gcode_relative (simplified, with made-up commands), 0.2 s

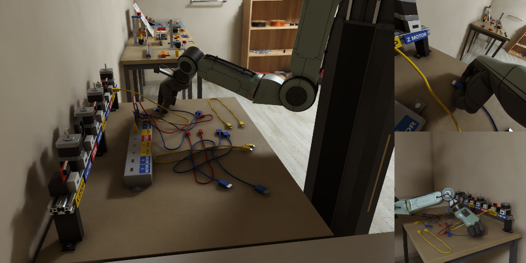R 413 -393 0, 33 -5 -94, -15 -99 0, 10, tips 22 34 128, 24 75 131, 8 52 90, -14 48 80. Base. Camera 678 674 434, -32 -84 -43, -93 36 -1

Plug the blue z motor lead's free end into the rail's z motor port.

G91 G1 X-0.9 Y0.1 Z-1.6 A0.0 B0.0 C0.0 S8.2
M100 (index) -0.4 -3.0 0.1
